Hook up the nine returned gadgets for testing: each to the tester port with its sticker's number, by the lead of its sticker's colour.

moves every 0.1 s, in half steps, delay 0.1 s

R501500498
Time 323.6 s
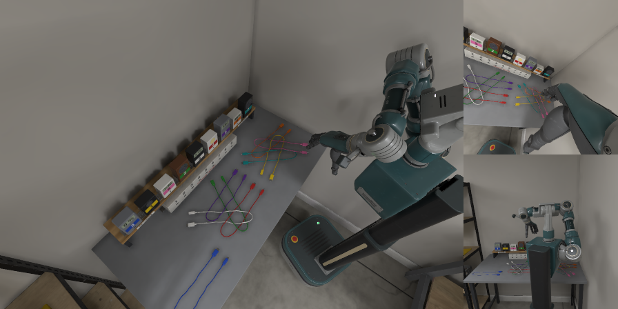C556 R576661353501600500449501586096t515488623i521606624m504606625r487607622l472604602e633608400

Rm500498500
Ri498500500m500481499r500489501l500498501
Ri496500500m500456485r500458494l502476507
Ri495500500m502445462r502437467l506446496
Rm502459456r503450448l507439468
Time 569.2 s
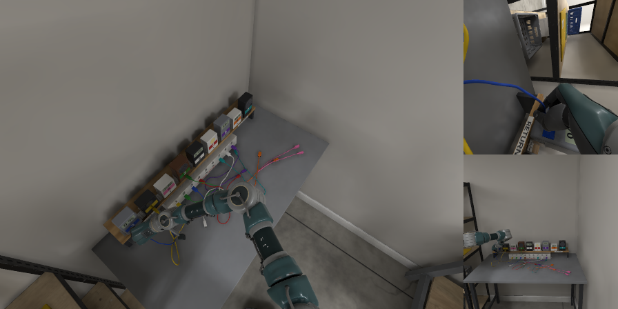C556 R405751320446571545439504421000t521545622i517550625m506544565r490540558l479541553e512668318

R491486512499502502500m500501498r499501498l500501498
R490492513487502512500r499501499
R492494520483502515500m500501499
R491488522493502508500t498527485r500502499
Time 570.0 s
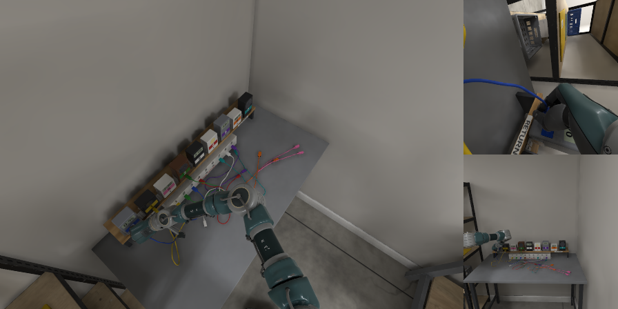C556 R405750320445572544440503420000t522545622i517551625m506545563r490543556l478542551e513670318

R487492523498504506500
hold
hold
R485492522501506503500
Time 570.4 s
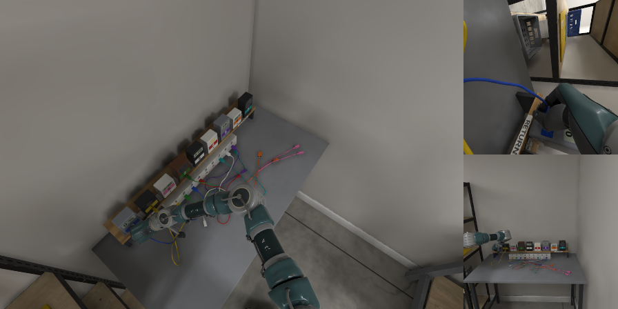C556 R405750320444571542440501420000t522545622i517551625m506545563r490543556l478542551e514672318

hold
R485492522
R484494519
R482496519t497523487i505472484m500501499r500501499l500501499
Rt496515492i503480490m500501497r500501498l500501498
R488494514t495507496i501489495
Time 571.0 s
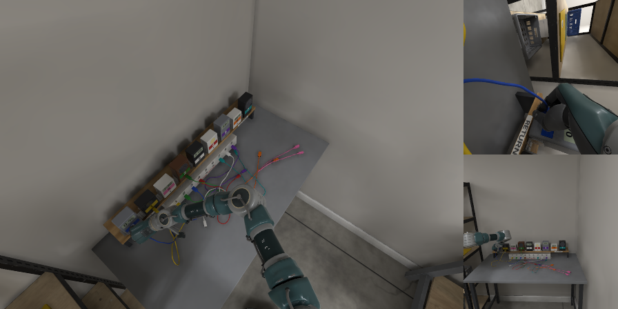C556 R405750320444571542440501420000t522544622i518550625m506546561r490544555l478543550e514672318

R495496507500504500500t494498499i499499499m500501498r499501498l500501498
R500498500500502500500t495498500i499500500m500499502r500500501l500499501
R502496494m500498505r500499503l501498503
R503496493m500498506r500498505l501498504
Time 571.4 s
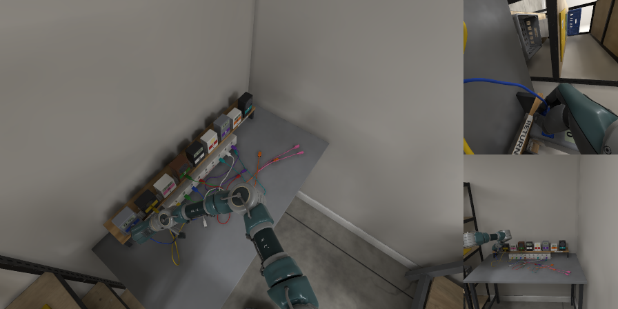C556 R406751320444571543440501420000t518540623i517552625m506545562r490543555l478542550e514671319

Rm500499505l501499504
R501494496500500500500r500499503
Rm500500502l501499502
hold
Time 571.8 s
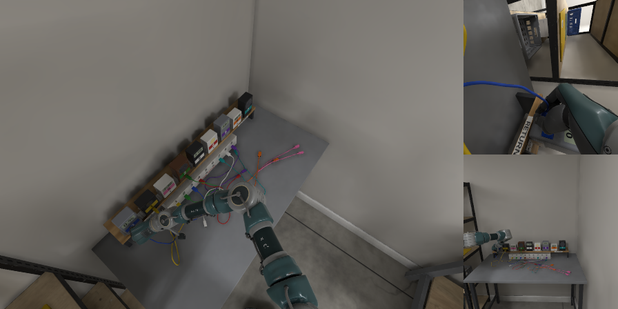C556 R405750320444571543440501420000t517540623i516552626m506544567r490542560l478541554e514671319

Rt500514495i502485494m500500501r500500501
Rt502526488i505474486m500500499r500500499l500500499
Rt501521490i504478488m501500500r499500500l500501500
Rt499505497i501494496m500500503r500500502l500500502
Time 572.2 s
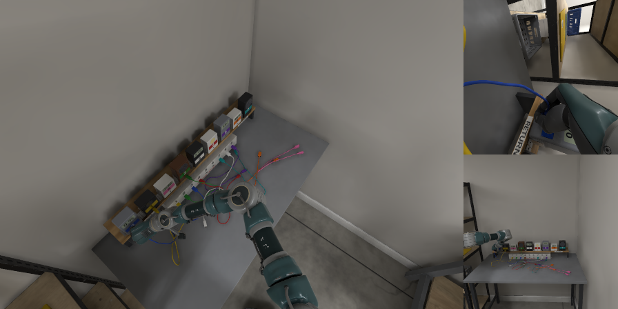C556 R406750320444571543440501420000t517543622i517551625m506544567r490541560l478540554e515671319

Rt498487501i498512500m500500506r500500504l500500502
Rt498480503i498518501m499500506
Rt498483503i498520501m500500503l500500502
Ri499511500m500500502r500500502
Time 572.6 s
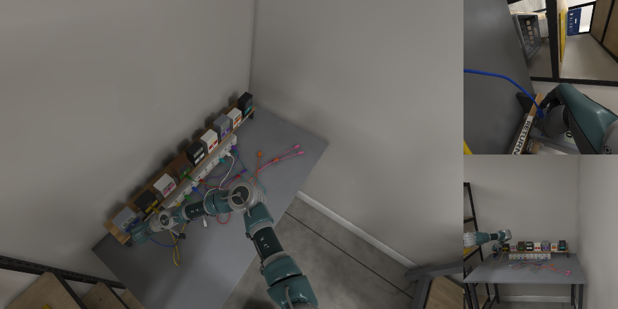C556 R406750320444571543440501420014t515527624i515568626m506544573r490541563l478540557e515670319

Ri500502499
Ri500498500l500500501
Rr500499501
hold
